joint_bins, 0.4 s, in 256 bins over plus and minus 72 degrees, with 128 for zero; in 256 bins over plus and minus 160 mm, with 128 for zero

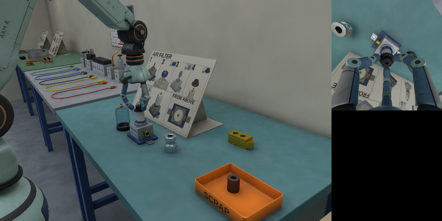R joints -13 12 109 -2 49 -82, 416 97 129, 0 1 -100, -11 99 1, 35, tips 0 -25 147, 22 13 146, -22 12 146. Torso joints 205. Base. Camera 19 -712 439, 50 79 -35, 83 -55 -6

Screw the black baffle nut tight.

128 128 128 127 128 45 62 128 128 128 128 128 128 128 128 128 128 128 128 128
